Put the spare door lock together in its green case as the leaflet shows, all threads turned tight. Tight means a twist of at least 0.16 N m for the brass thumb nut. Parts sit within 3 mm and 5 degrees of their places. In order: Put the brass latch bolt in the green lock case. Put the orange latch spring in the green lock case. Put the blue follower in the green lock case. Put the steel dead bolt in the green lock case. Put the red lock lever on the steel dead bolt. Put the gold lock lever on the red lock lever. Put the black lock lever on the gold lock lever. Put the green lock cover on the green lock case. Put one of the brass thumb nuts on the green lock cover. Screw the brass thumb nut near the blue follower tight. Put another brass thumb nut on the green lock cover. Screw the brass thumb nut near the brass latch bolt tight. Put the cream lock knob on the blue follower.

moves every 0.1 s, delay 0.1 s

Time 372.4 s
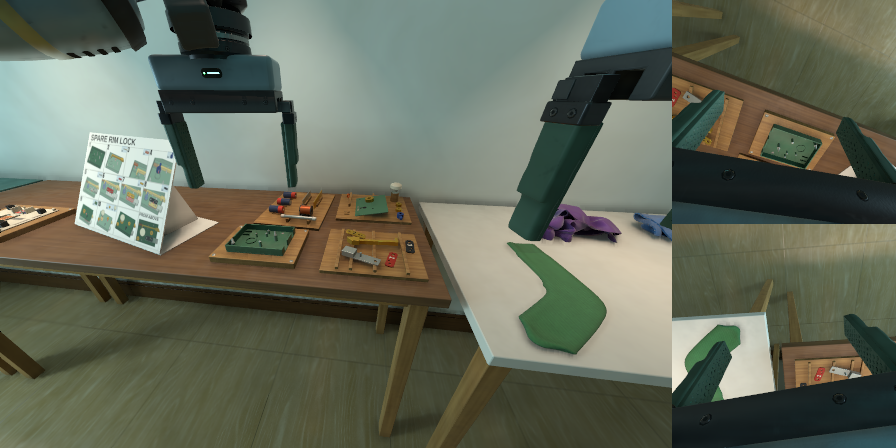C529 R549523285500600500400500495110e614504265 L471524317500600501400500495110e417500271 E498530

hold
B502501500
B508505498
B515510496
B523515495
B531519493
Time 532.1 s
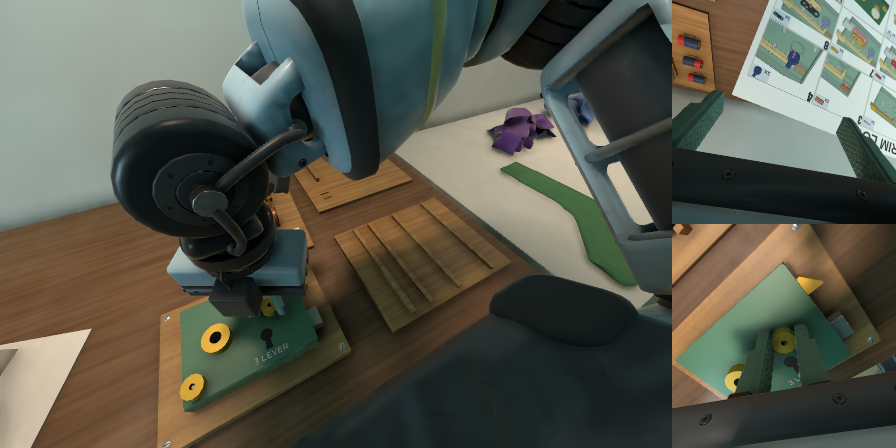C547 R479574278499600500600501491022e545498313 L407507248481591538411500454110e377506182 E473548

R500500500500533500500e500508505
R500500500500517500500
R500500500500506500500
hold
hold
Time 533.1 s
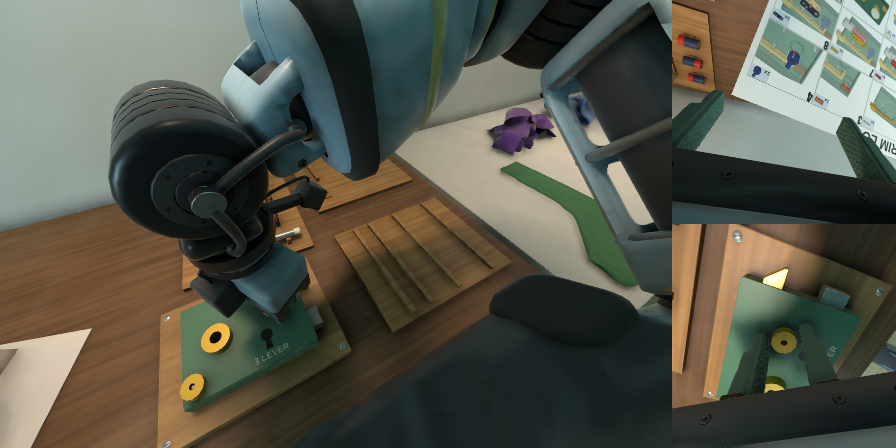C547 R479574278499600500589500454031e545499313 L407507248481591538411500454110e377506182 E473548

R500501500500447500500
R500500500500442499500
R500500500500441499500
R500500500500441500500
R500500500500441500500
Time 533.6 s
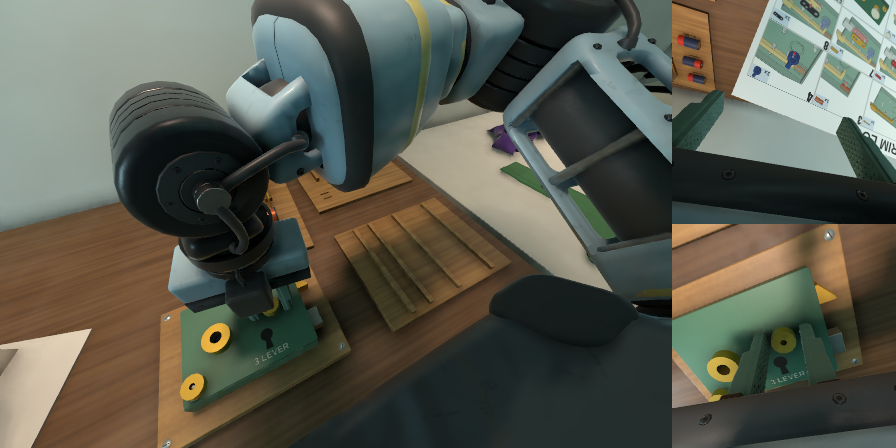C547 R479574278500600499590500544031e544511319 L407507248481591538411500454110e377506182 E473548

R500500500501440500500e498513504
R500500500501441500500
R500500500500443499500
R500500500500444499500e498505501
R500501500500444500500
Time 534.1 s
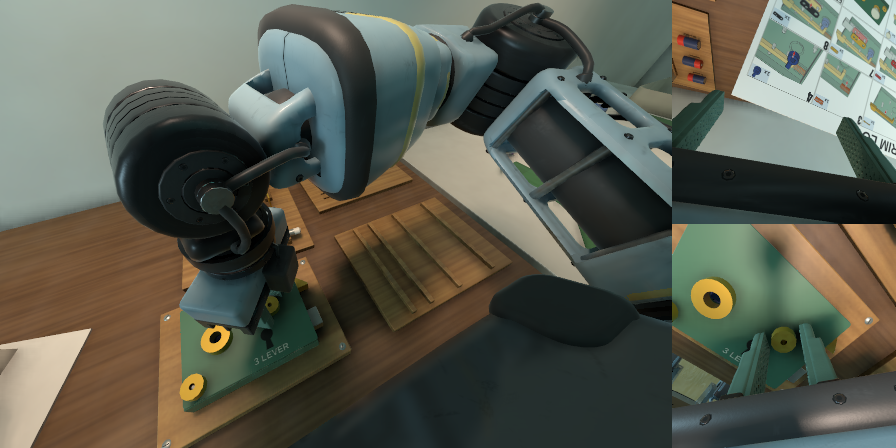C547 R479573278500600500503500600031e543519321 L407507248481591538411500454110e377506182 E473548

R500500500500442500500e498507501
R500500501500441499500
R500500501500440500500e499510502
R500500500500440500500
R500500500501441500500
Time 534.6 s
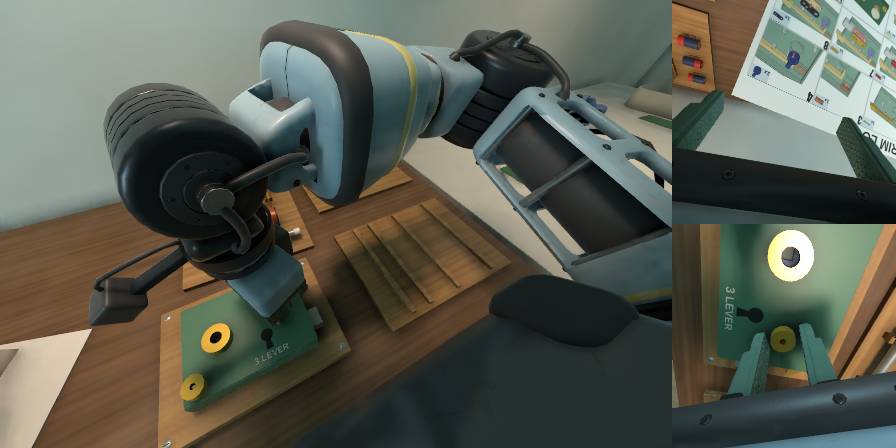C547 R479574278500600500414500551031e542523322 L407508248481591538411500454110e377506182 E473548

R500500500501441499500e497509501
R500501500500441499500
R500500500500440499500
R500500500500440500500e499509501
R500500499500441500500
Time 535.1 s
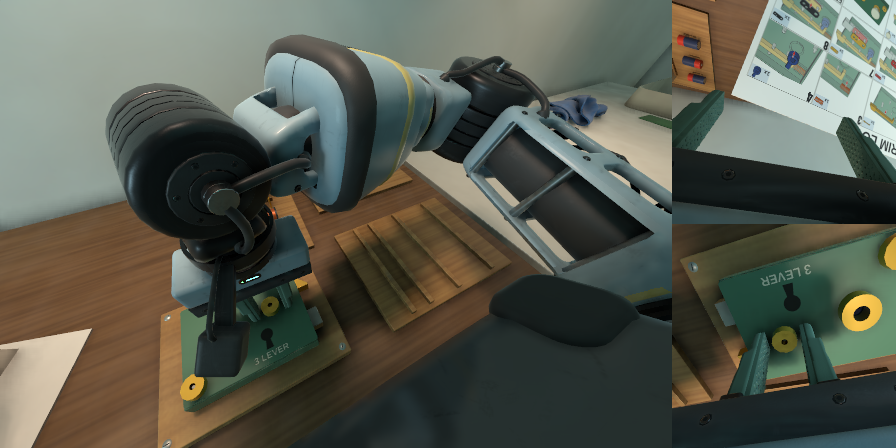C547 R479574278500600500415500447031e541529323 L407507248481591538411500454110e377506182 E473548

R500500500500441499500
R500500500501440499500
R500500500501441500500e498507500
R500500500500451500500
R500500500500464500500
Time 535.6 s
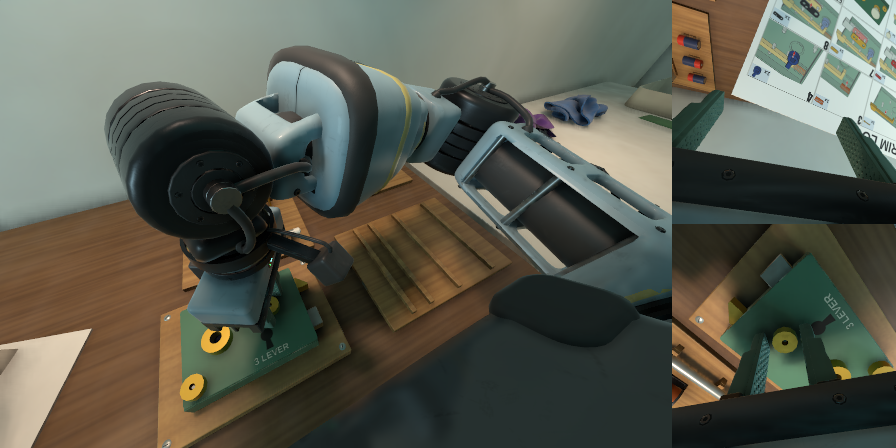C547 R479574278499600500508500400031e540534323 L407507248481591538411500454110e377506182 E473548

R500500500500479500500
hold
hold
R500501500500503500469
R500501500500508500500
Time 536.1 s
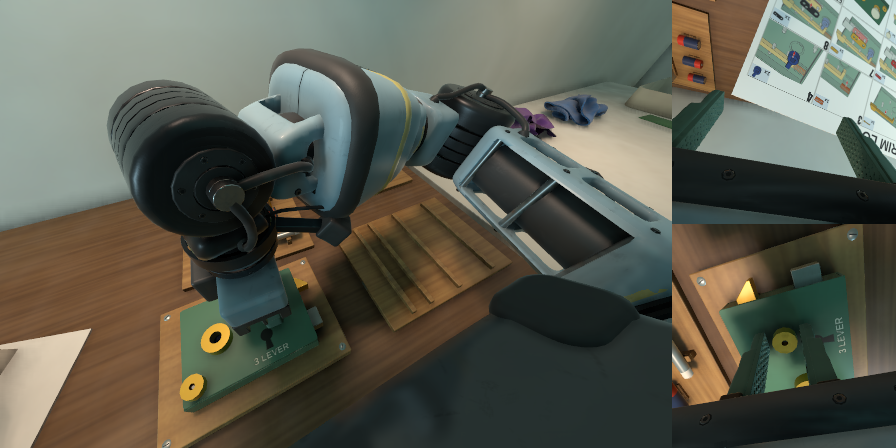C547 R479574278499600500542500409031e540535323 L407507248481591538411500454110e377506182 E473548

R500500500500518500500
R500500501500529500500e502493500
R500500500499543500500
R500500501499554500500
R499500501499559500500
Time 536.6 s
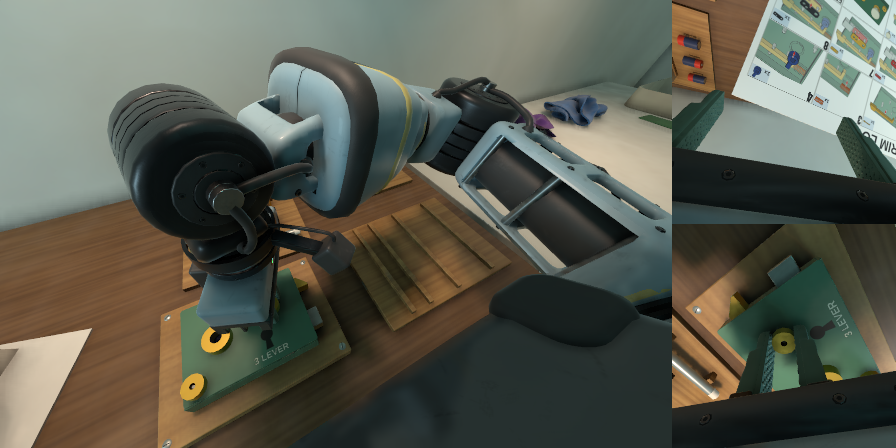C547 R479574278499600500501500400020e541533323 L407507248481591538411500454110e377506183 E473548

R499500501499559500500e503490500
R499500501499559501500
R500500501499560501500
R500500501499560501500e504489499
R500500501499560501500
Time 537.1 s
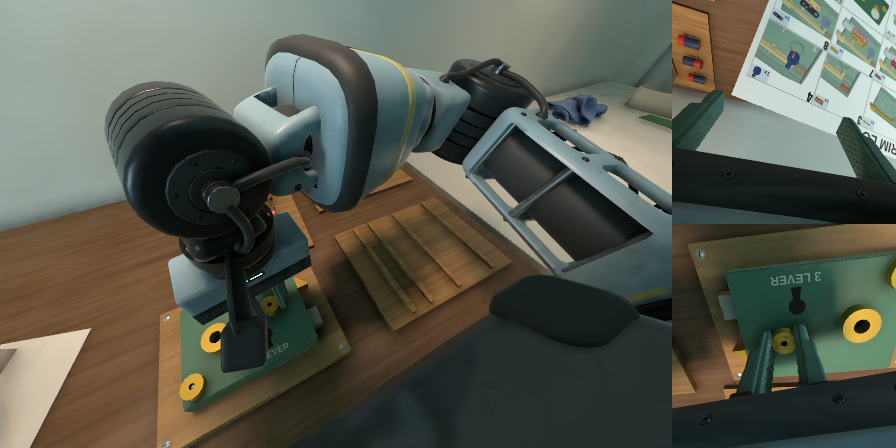C547 R479574278499600500412499453020e541529323 L407507248481591538411500454110e378506183 E473548

R500500501499560501500
R500500501499560501500e504489498
R500500501499559501500
R500500501500560501500
R500500501500560500500
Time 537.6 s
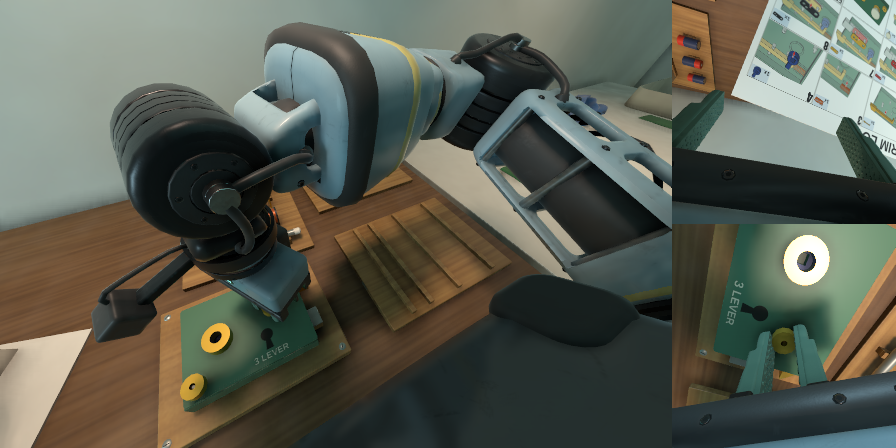C547 R479574278499600499418499557020e543523322 L407507248481591538411500454110e377506182 E473548

R500500501499560501500e504485497
R500500501499559501500
R500500501499559500500
R500500501499560500500
R500500500499560500500e501485495
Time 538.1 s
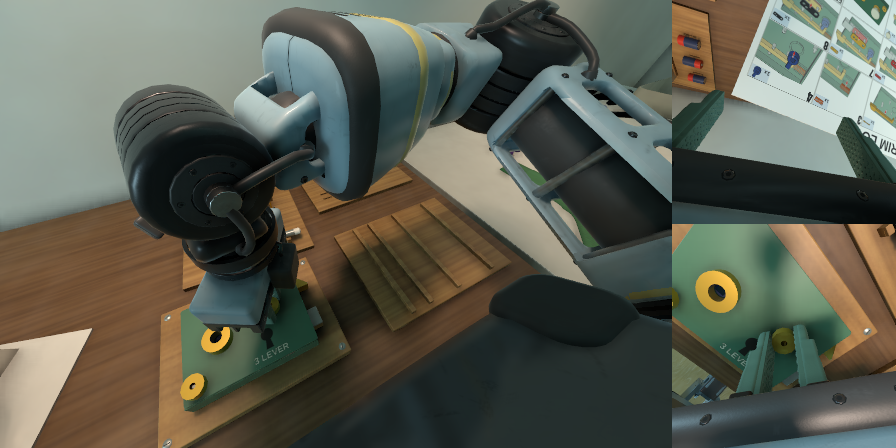C547 R479574278498600500513501599020e544517321 L407508248481591538411500454110e377506183 E473548

R500500500499560500500
R500500500499559501500
R500500500499559501500e502485494
R500500500499559501500
R500500500499560501500
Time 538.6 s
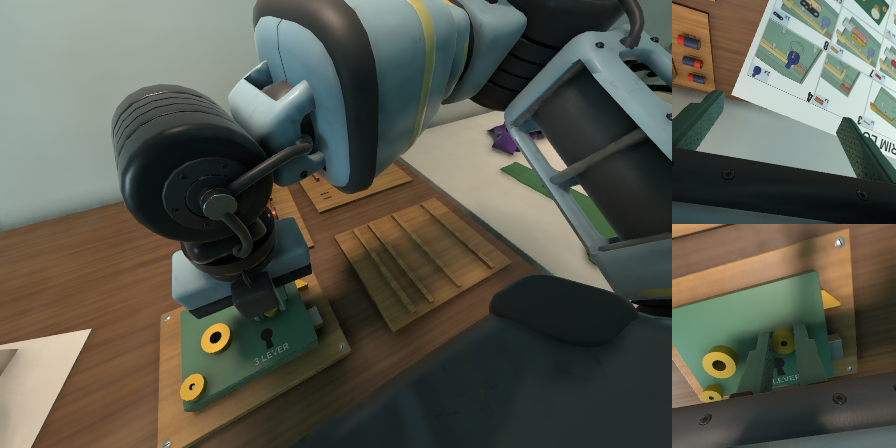C547 R479574278499600500594501534020e545509318 L407507248481591538411500454110e377506182 E473548

R500500500499558501500
R500500500499547501500e501486493
R500500500499533501500
R499500500500517501500
R499500500500506500500
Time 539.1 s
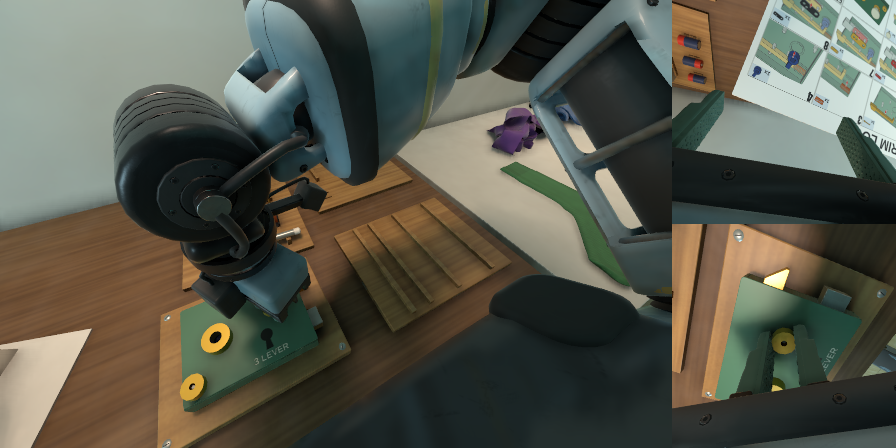C547 R479574278499600500585501447020e545501315 L407507248481591538411500454110e377506183 E473548

hold
hold
R500500500500497500510
R500500500500492500500
R500500500500482500500
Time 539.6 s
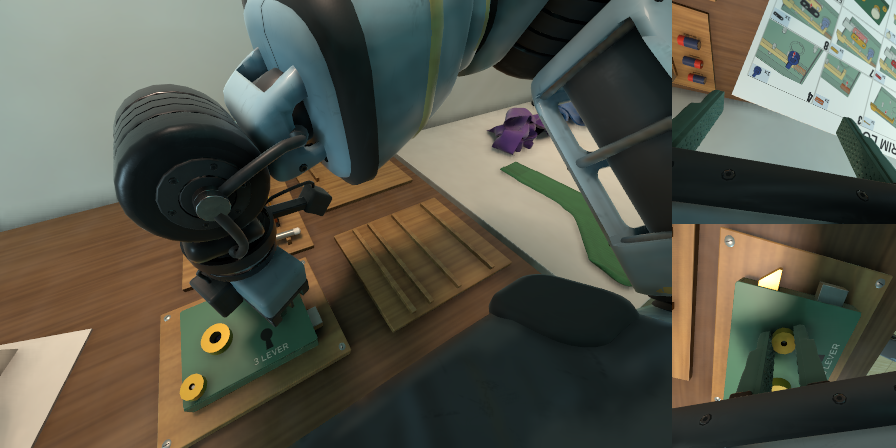C547 R479574278499600500582501443024e545501314 L407507248481591538411500454110e377506182 E473548

R500500500500471500500
R500500500500457500500
R500500500500446500500e499513506
R500500500501442499500
R500500500501441499500
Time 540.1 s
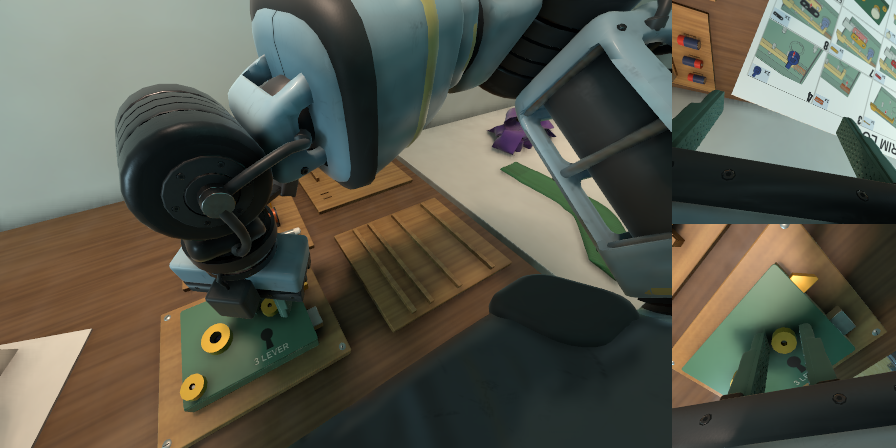C547 R479574278499600499600501502030e545507317 L407507248481591538411500454110e377506182 E473548

R500500500501440500500
R500500501500441500500
R500501501500441499500e498513504
R500501500501441499500
R500500499501440500500
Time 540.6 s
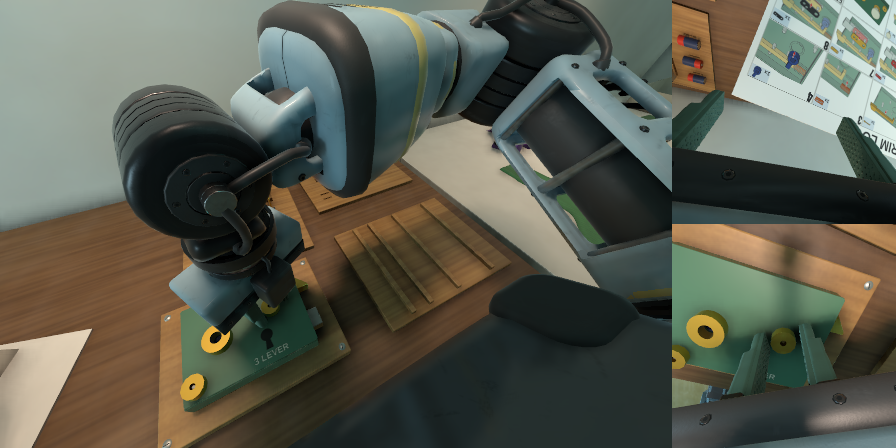C547 R479574278500600500544501590030e544515320 L407508248481591538411500454110e377506182 E473548

R500500500500440499500
R500500500500440499500e498512503
R500500500500441500500
R500500500501441500500
R500500500501440499500e498510502
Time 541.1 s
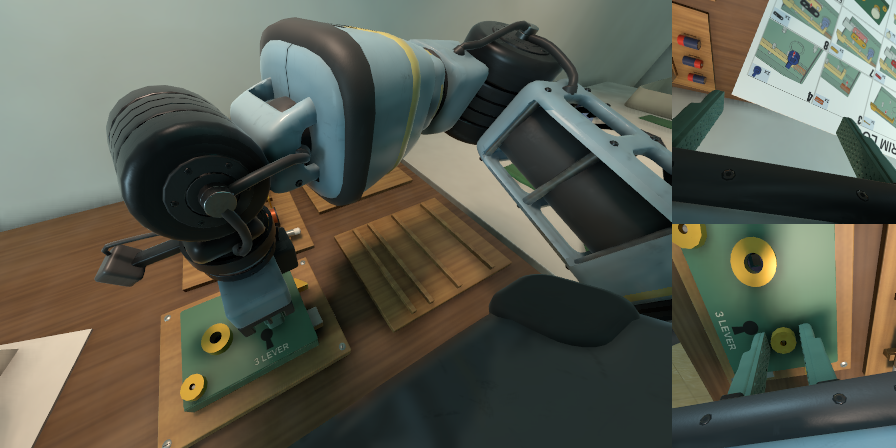C547 R479574278500600500440500580030e543522322 L407507248481591538411500454110e377506182 E473548

R500500500501440499500
R500500500500441499500
R500500500500441499500e498509501
R500500500500440500500
R500500500500440500500
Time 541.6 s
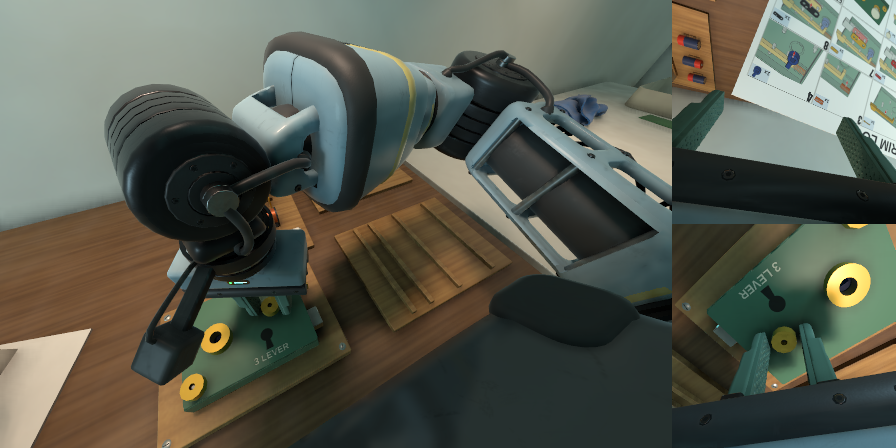C547 R479574278500600500401500484030e541527323 L407507248481591538411500454110e377506182 E473548

R500501500501441499500e498509501
R500500500501441499500
R500500500501440499500
R500500500500440499500e498506500
R500500500500442500500
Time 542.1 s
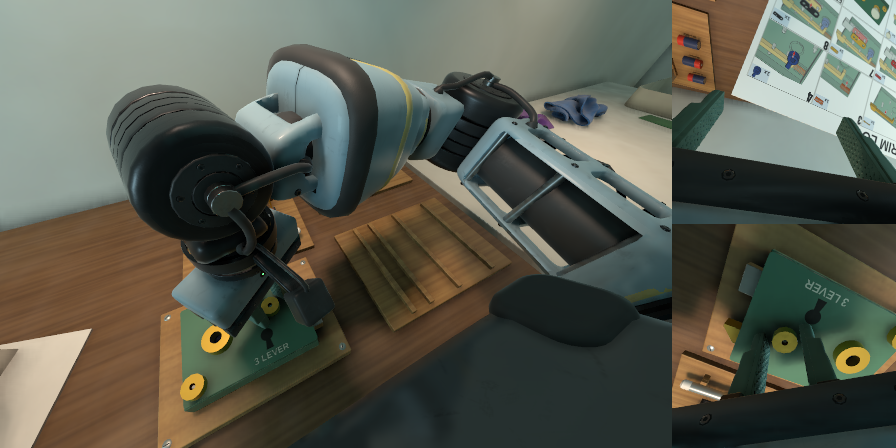C547 R479574278499600501470500405030e541533323 L407507248481591538411500454110e377506182 E473548

R500500500500454500500
R500500500501467500500
R500500500501482500500
hold
hold
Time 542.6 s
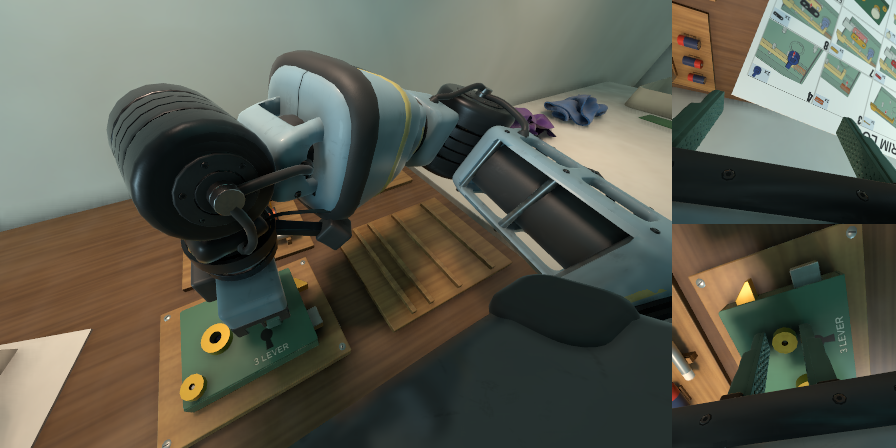C547 R479574278498600500542501409030e540535323 L407507248481591538411500454110e377506182 E473548

R500500500500503500470
R500500500500508500500
R499500501500518500500
R499500501499529500500
R499500501499542501500e503492500
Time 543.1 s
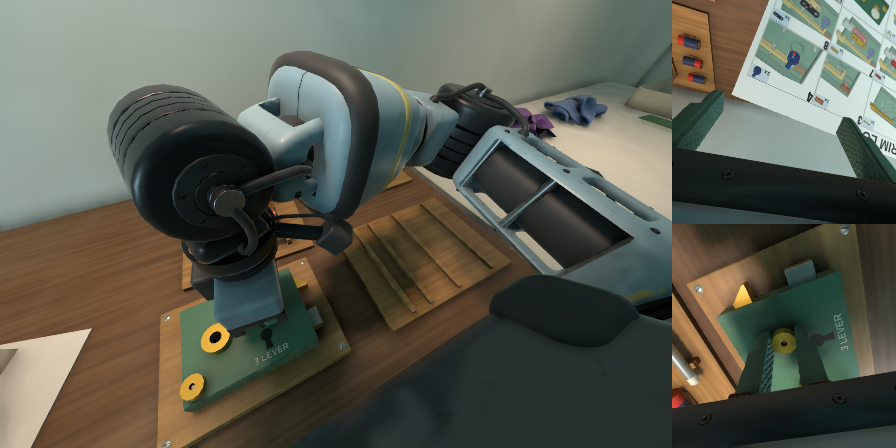C547 R479574278499600500530501405022e540535323 L407507248481591538411500454110e377506183 E473548

R499500501499553501500
R499500501499559501500
R499500501499560501500
R499500501499560501500e504489500
R499500501499560501500
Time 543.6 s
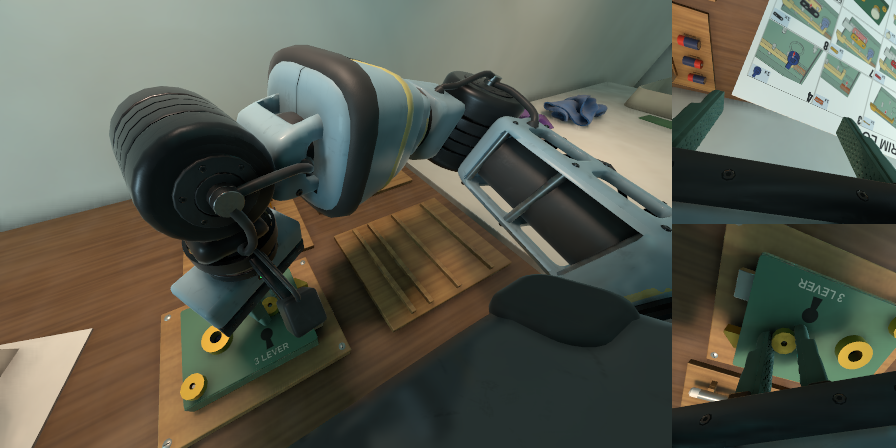C547 R479574278499600500441499419021e541532323 L407508248481591538411500454110e377506183 E473548

R499500501499560501500
R499500501499559501500
R499500501499559502500e503491499
R500500501500558502500
R500500501500550501500
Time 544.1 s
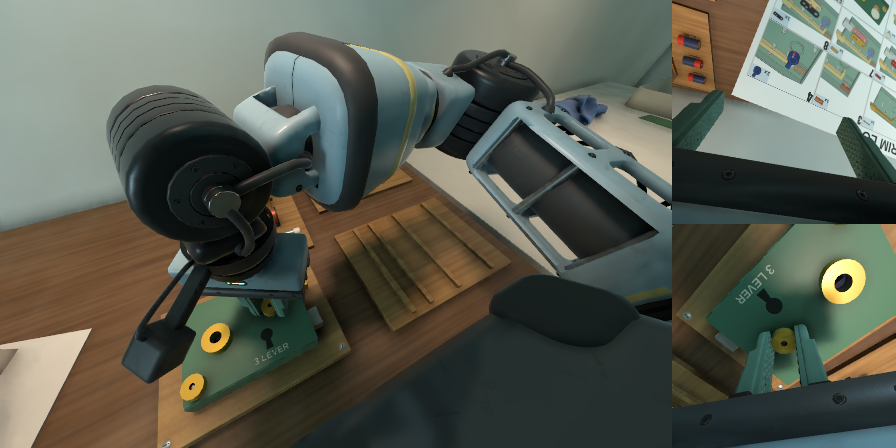C547 R479574278499600500401499514021e542526323 L407507248481591538411500454110e377506182 E473548

R500500501499540501500e502491498
R500500501500530501500
R500500501500523501500
R500500501500519501500
R500500501500518501500
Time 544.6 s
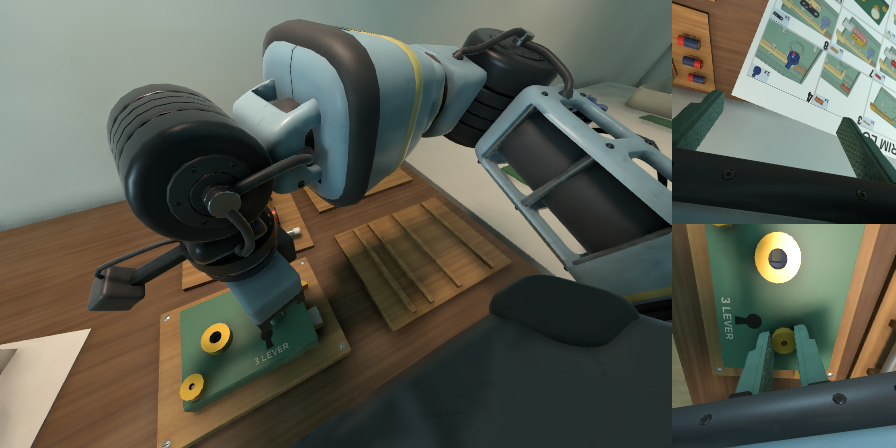C547 R479574278499600500432499574021e543522322 L407507248481591538411500454110e378506182 E473548

R500500501500518501500
R500500501500519500500
R500500501500519500500
R500500501500518500500
R500500501500518500500
